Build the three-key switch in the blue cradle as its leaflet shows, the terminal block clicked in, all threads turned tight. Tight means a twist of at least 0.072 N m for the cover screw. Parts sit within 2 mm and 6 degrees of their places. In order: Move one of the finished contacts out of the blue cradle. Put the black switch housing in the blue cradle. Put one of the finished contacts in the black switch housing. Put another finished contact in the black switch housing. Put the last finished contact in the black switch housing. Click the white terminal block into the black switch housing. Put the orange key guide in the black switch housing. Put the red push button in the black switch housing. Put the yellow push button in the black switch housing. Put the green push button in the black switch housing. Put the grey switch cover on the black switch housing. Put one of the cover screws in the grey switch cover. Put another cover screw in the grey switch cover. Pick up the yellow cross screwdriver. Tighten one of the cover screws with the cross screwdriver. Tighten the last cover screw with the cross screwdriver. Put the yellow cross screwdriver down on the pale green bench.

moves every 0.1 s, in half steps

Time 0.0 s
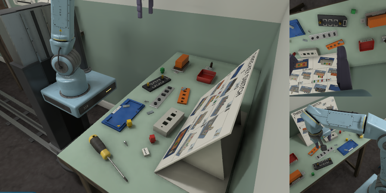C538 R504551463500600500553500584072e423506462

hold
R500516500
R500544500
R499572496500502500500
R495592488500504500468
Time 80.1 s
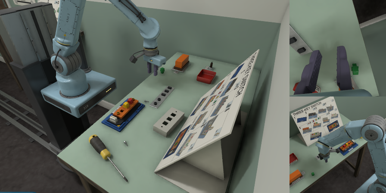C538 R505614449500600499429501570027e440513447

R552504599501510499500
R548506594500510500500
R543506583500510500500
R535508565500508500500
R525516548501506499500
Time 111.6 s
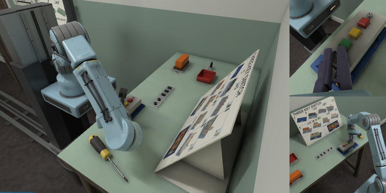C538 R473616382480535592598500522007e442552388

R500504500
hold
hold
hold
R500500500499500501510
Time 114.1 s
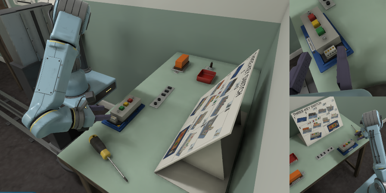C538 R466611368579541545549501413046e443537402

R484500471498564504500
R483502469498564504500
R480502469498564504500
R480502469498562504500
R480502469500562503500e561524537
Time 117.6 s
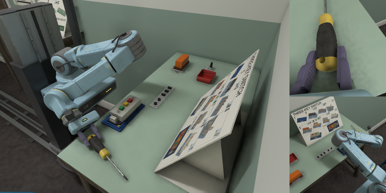C538 R451626349561548437428500431032e485571421

R454502506503472500504
R447502507501468501500
R453502508500474500500
R469500507500480500500
R484500504
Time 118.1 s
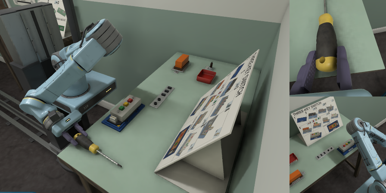C538 R440626350573548452446500416032e464556403

R493500501501496501513
hold
hold
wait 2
R499500496
R496500493499500499500
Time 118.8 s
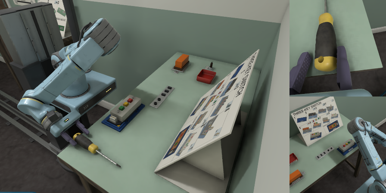C538 R440626350574549453446500416046e463555402

R499500493496500493500
R503500494491500484500
R507500496485500478500
R507498496483500472500e454494464
R509498495482500471500e444494459
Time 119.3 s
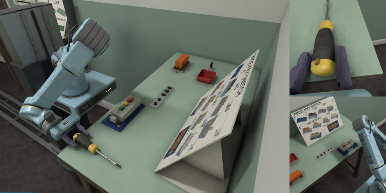C538 R441626349580531449446500416046e455553395

R507498493482500471500e434492457
R507496496483500472500
R507498496485500478500e429492464
R515500492491500487500e454492479
R520500490496500493500
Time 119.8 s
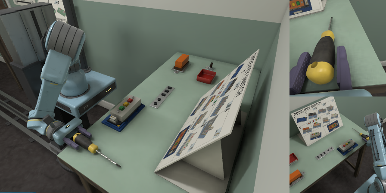C538 R443625347584507446446500416046e439551386

R517500495
R507500502
hold
hold
R500502500500500500460
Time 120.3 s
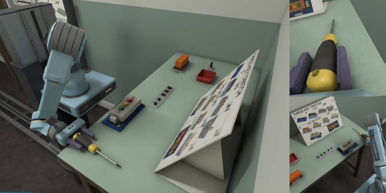C538 R446625346584505446446500416046e440552387

R500500500500500500460
R500500500500500500460
R500500500500500500461
hold
hold
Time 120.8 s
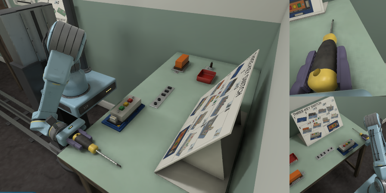C538 R446625346584505446446500416033e440552387

hold
hold
R500484500
R500464500
R501444501
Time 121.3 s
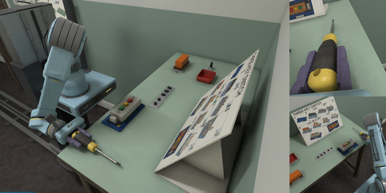C538 R446622347584505446446500416032e440549389

R501426501501500501500
R503408503503500506500
R507396505501500510500e528432593
R511396509490498522500e528434605
R515398511479494536500e522438616
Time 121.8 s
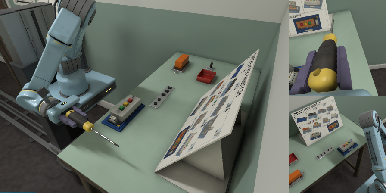C538 R447597348584513447447493415032e446531411

R516412515471490545500e515448611
R519428518468486551500e514460601
R522442521466484552500e507462599
R527448527466480558500e505472598
R533454530466470569500e518484597
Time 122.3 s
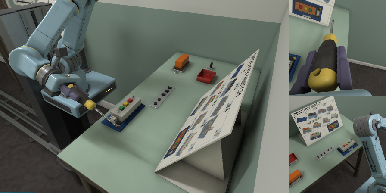C538 R452578353578538451474448419032e449520440

R539462537465462578500e533500592
R545472543465450583500e527504583
R549480548469438588500e514500574
R546492550475430585500
R546502553481420583500
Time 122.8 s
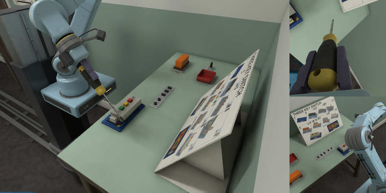C538 R464571365553578467559438448032e454520461

R543508556489414577500
R536512557497410571500e491494508
R531514555507406564500e488492492
R527516551513404556500e485492481
R516520545511402542500e477488478
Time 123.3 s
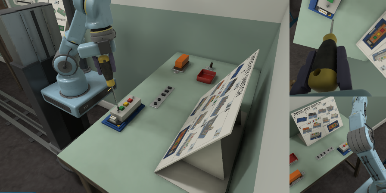C538 R473574380511599493596491525032e451518463

R507518534509402524500e467482481
R496510520505402512500e454476479
R491504511501402504500e444472480
R490500507501402501500e444474480
R487498504500400500500e450480481
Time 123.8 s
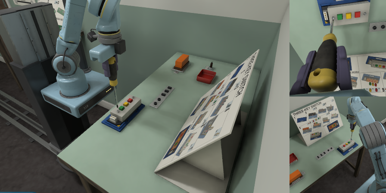C538 R473576385500600500537500593032e438512458

R486500502500400500500
R486500499500402500500
R487500495500402500500
R489500494500402500500
R489498494500402500500
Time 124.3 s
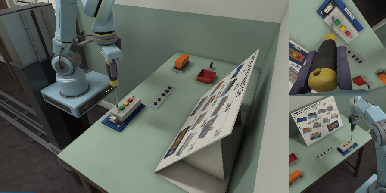C538 R469577385500600500446500584032e428508453

R492498488503406500500e495498488
R496500490501424501500
R499502493500448500500
R497504497500474500500
R499508499
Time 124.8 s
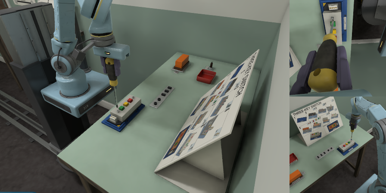C538 R468577383500600500408500540032e427508450

R503510500
R500508500
hold
R500502500
hold
hold
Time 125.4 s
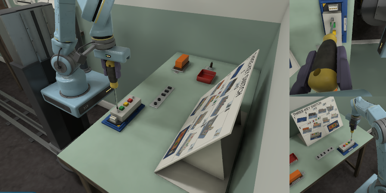C538 R468579383500600500408499539032e428508450

R499502499
R500506497
R500508497
R500508500
R500506500
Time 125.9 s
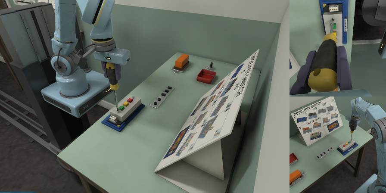C538 R468580382500600500408500539032e428508450

R497506500500498500500
hold
hold
R500504500
hold
R500504500501504501500
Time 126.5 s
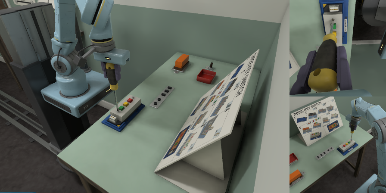C538 R468581382501600500408501538032e428508450

R501504501501524501500
R501506507500550500500
R507506510499574501500e513504515
R511506512499594501500e523506517
R512504508501604501500e527508518
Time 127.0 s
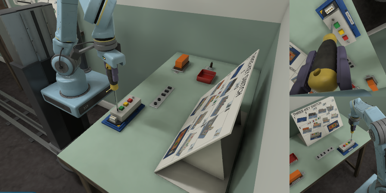C538 R469581384500600500448500585032e430509453

R514506506500606500500e532510517
R517506504500610500500e537512520
R517506504497612500500e547516522
R514506498499614499500e555522525
R516506494499616499500e564530523
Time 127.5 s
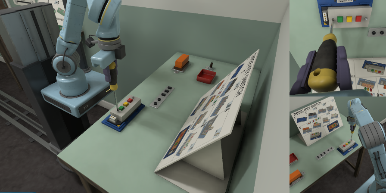C538 R473581385501600501547499588032e441513458

R517506489499614501500e573538520
R515506487499616501500e577544519
R509506486497614500500e580550516
R506506483497614500500e579556512
R503506486496614501500e578562505
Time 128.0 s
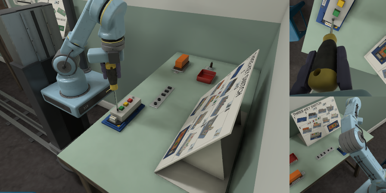C538 R475581382501600501600499500032e461524461

R501506483497614503500e575564499
R498506483497614503500e571568492
R494506484497616503500e569572486
R489506485497614503500e562572484
R486506488497614503500e556572479
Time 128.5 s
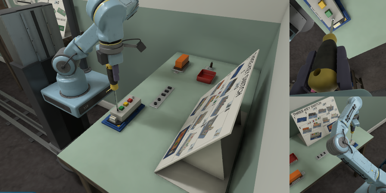C538 R474581378501600501548500412032e478541458

R485506492497614503500e549572477
R482506495497612503500e546572477
R483506499497596503500
R489506499498572504500
R493502501498540504500
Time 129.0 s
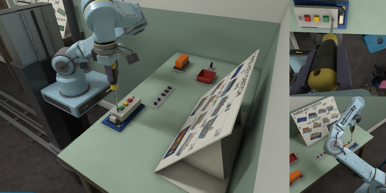C538 R471581377501600500466501406032e487555453

R497496500498506504500
R500492500498492504500
R499490499500494503500
R501492499501482501500
R507496502500460500500
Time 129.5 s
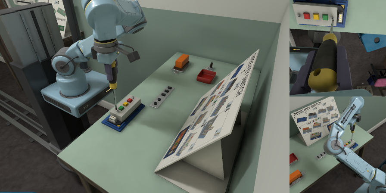C538 R471579377499600500477500403032e486554453

R511498503500432500500
R513498505500406500500e469452520
R513498502501392499500e461444522
R515498508500388500500e454438521
R512498508501390501500e448436520
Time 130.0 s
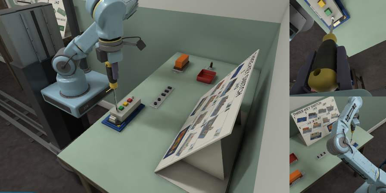C538 R474579379500600500564500424032e477541459

R511500512501390501500e443436517
R505500514500390500500e438438516
R502498517500390500500e434440511
R499498517500388500500e429442502
R497498514500390500500e427446497
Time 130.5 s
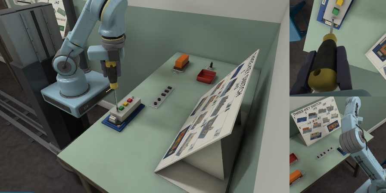C538 R475579382500600500598500518032e460524462

R495498513501390501500e427450491
R492498512501388501500e427456485
R488500511500390500500e429462484
R485500508500392500500e434468481
R486500505500390500500e440474479
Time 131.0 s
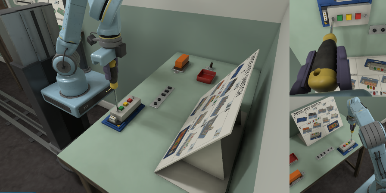C538 R472579385500600500532500595032e440512458

R486498502500390500500e451482479
R486498499500390500500e458486481
R487500495501392501500e466490480
R488500490503396500500e474492480
R488498490501398499500e480494483
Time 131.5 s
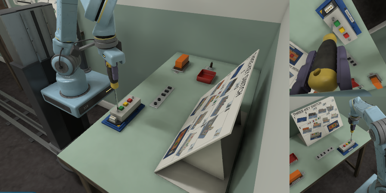C538 R469579384500600501437499578032e430509452

R492500491500408500500e486496488
R493504493500426500500e492500491
R497506494500450500500
R497506494501476499500
R499506496
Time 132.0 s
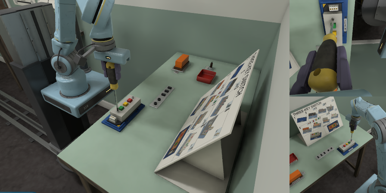C538 R468580382500600501408500538032e428509450

R500508500
R500508503
hold
hold
hold
R501506504500524500500
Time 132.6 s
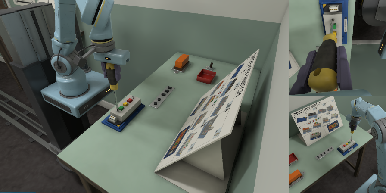C538 R468581382500600500408500538032e428509450

R504506507500552500500
R507506510500576500500
R509506510500594500500
R512506510500602500500e529508517
R515506508500608500500e537510520
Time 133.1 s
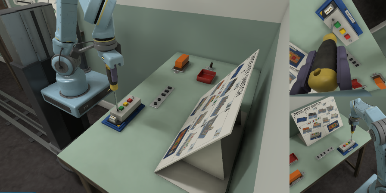C538 R469581385500600500457500590032e431509453

R517506504500610500500e542512519
R517506501499612499500e547516519
R517506498499614499500e553522522
R519506497497614500500e563530521
R515506492499614499500e571536522
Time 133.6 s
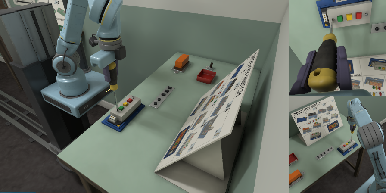C538 R473581385500600500557500582032e444514459

R512506486499614499500
R512506486497616500500
R508506482499616501500e580556511
R502506485497612500500e580562505
R498506483497614500500
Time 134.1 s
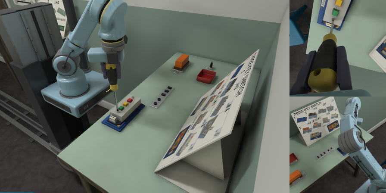C538 R475581381501600501600499491032e464527461

R498506483497616503500
R495506486497616503500e570572488
R491506487497616503500e567576485
R488506490497616503500e559574481
R485506492497616503500e552572477
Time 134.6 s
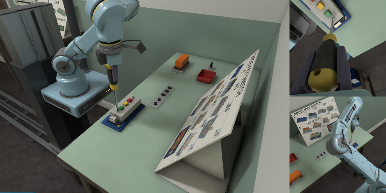C538 R474581378501600501538500408032e480544457

R483506496497614503500e546572477
R487508498498596504500
R489506499498574504500
R494504500498538504500
R497498503497506503500
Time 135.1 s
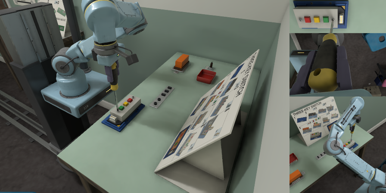C538 R471581377501600500466501406032e487555453

R497494500499494501500
R499490499500494503500
R501492499500482503500
R506496500500460500500
R508496500501430499500
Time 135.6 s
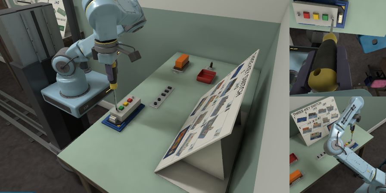C538 R471579377500600500477499403032e485552454

R515498502501406501500e469450520
R515498505500392500500e465446524
R514500509500390500500e456442523
R508498512500392500500e448438520
R512498513501390501500e440436517
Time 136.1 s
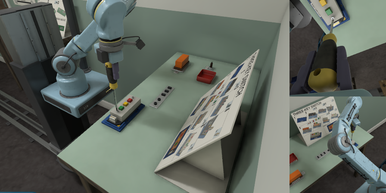C538 R474579379500600499572500431032e474537460

R509498513501390501500e437438511
R502500514500388500500e433440507
R499500517500390500500e429442502
R495498515500390500500e427446497
R494498514500388500500e425452490
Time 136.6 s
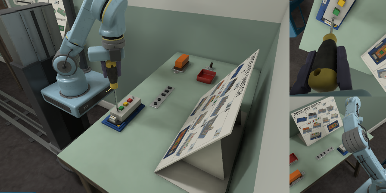C538 R475579383500600500596500528032e455520461

R490498512500388500500e427458485
R490498509501390501500e431464481
R488500505501392501500e437470479
R486500505500390500500e443476479
R484498504500390500500e450480481
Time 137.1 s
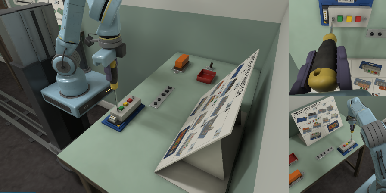C538 R472579385500600500522500597032e437511456

R486498499500392500500e458486481
R486500497500394500500e468490483
R485500492501396499500
R488500490501398499500
R492500488500408500500
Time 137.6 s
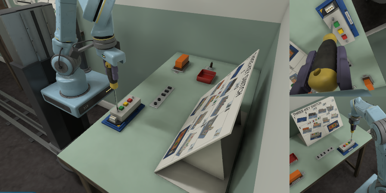C538 R469579384500600501437500577032e428508451

R495502491500426500500
R497504494500450500500
R500506497500476500500
R500508500
R500510500
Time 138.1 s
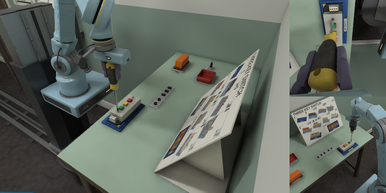C538 R468580382500600500408500538032e427508450

R500508500
hold
hold
R501506504500524500500
R502506509500552500500e512504510
